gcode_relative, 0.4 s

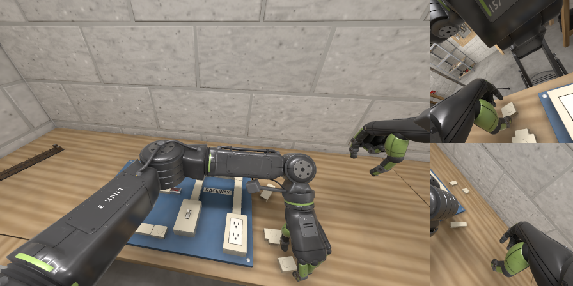R 443 -291 231, 1 0 -100, 96 29 1, 25, tips 15 19 125, 15 75 125, 6 43 74, -10 40 66, -21 39 59. L 281 -142 42, -5 -1 -100, 96 27 -6, 25, tips 15 -19 124, 15 -75 125, 6 -43 74, -10 -40 66, -21 -39 59. Base. Camera 108 11 497, 79 13 -60, 16 -99 0

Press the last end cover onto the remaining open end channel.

T1 G91 G1 X0.0 Y0.0 Z0.0 A0.0 B0.0 C0.0 S24.8
T2 G91 G1 X1.3 Y-0.7 Z-12.0 A0.1 B0.0 C-0.5 S24.8
